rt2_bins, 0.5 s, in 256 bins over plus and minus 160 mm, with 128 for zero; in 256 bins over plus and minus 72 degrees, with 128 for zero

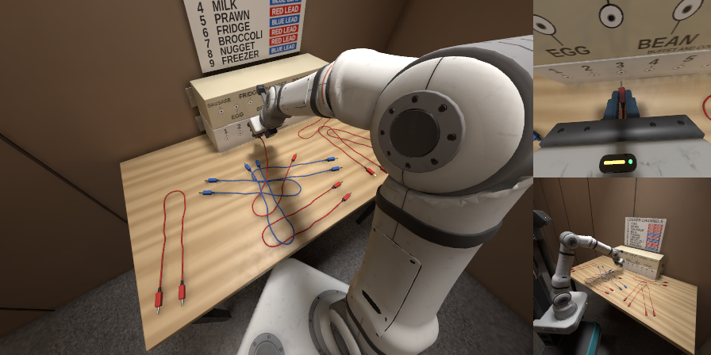R 467 447 69, 30 49 -82, 84 -54 -1, 11. Base. Head 26 52. Camera -8 183 491, 56 27 -78, 43 -90 0

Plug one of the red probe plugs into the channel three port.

0 131 132 128 128 128 128 255 128 128 128 128 128
